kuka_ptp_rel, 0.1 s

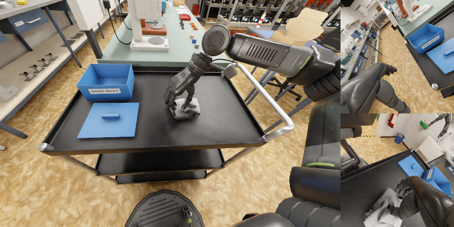R joints 121 52 -99 105 125 -71 -47, 451 -158 909, 1 -10 -99, -11 99 -10, 40, tips 15 19 124, 21 75 125, 4 74 126, -13 75 122, -28 77 109. L joints 128 81 -73 113 -86 95 -152, 424 379 1054, 0 0 -100, -100 9 0, 96, tips 15 13 123, 21 -104 125, 4 -107 126, -12 -107 122, -28 -104 102. Torso joints 156. Base. Head -16 40. Camera 176 -22 1227, 59 -21 -78, -26 -96 6

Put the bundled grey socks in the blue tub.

R: PTP_REL {A1 0.09, A2 -0.47, A3 0.14, A4 -0.11, A5 0.05, A6 0.06, A7 0.40}
R: GRIP(40.0)
